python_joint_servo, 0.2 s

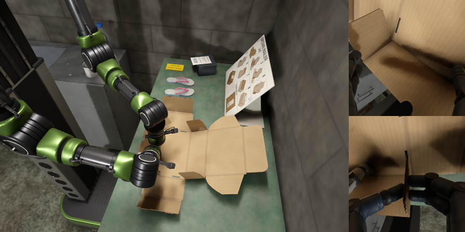R joints 3 -1 86 50 -95 91, 417 -132 62, -15 18 -97, -4 -98 -18, 0, tips 0 -8 128, 12 9 130, -12 8 130. L joints -38 9 77 2 -82 147, 403 23 62, -19 55 -81, 28 -76 -58, 126, tips 0 78 144, 12 -74 146, -12 -74 146. Torso joints 786. Base. Camera 577 -499 804, -12 65 -75, 98 17 0
right.servo_j([0.058, -0.020, 1.506, 0.876, -1.651, 1.595])
right.gripper.move(0.000)
right.move_thumb(0.000, -0.008, 0.128)
right.move_index(0.012, 0.009, 0.130)
right.move_middle(-0.012, 0.008, 0.130)
left.servo_j([-0.658, 0.161, 1.346, 0.032, -1.437, 2.567])
left.gripper.move(0.126)
left.move_thumb(0.000, 0.078, 0.144)
left.move_index(0.012, -0.074, 0.146)
left.move_middle(-0.012, -0.074, 0.146)
torso.move(0.786)
base.move(0.000, 0.000, 0.000)

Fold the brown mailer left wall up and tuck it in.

right.servo_j([0.061, 0.108, 1.298, 0.886, -1.666, 1.609])
right.move_thumb(0.000, -0.004, 0.126)
right.move_index(0.012, 0.006, 0.128)
right.move_middle(-0.012, 0.005, 0.129)
left.servo_j([-0.667, 0.180, 1.293, 0.014, -1.442, 2.575])
left.move_thumb(0.000, 0.084, 0.141)
left.move_index(0.012, -0.073, 0.146)
left.move_middle(-0.012, -0.074, 0.147)
torso.move(0.785)
